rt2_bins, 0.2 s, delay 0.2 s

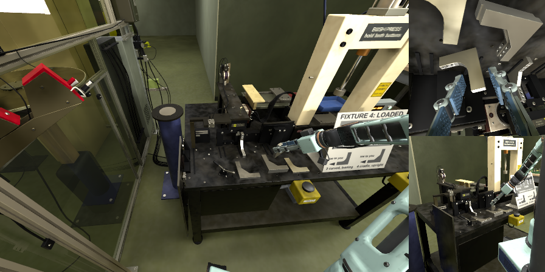R 624 -67 77, 43 51 -74, -76 65 0, 46. Base. Camera 2 156 610, 74 19 -65, 25 -97 0

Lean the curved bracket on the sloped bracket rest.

0 129 130 129 108 146 127 169 128 128 128
